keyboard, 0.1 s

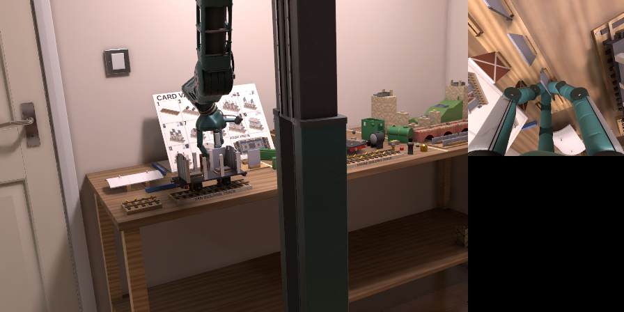R -95 366 1523, -2 100 3, -57 1 -82, 4, tips 0 -10 152, 11 6 154, -7 4 153. Base. Camera 436, -2 24 97, 100 7 0

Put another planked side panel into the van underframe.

> x4
